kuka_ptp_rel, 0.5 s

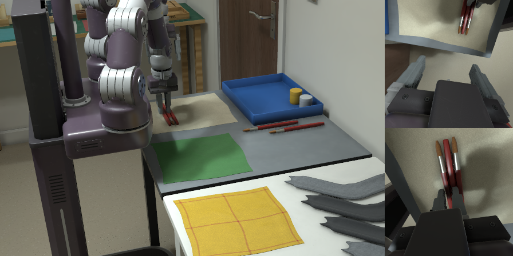R joints -63 32 18 104 4 24 -31, 233 161 25, 0 5 -100, 100 0 0, 17. L joints 43 0 28 113 14 50 -143, 282 337 144, 0 -26 -97, -100 0 0, 94. Torso joints 642. Base. Camera -84 -1514 766, 22 87 -43, 96 -26 -5

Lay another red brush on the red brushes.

R: PTP_REL {A1 4.01, A2 -5.51, A3 -1.88, A4 2.26, A5 -0.50, A6 4.92, A7 1.93}
L: PTP_REL {A1 -0.03, A2 0.05, A3 -0.01, A4 -0.05, A5 -0.01, A6 0.02, A7 0.04}
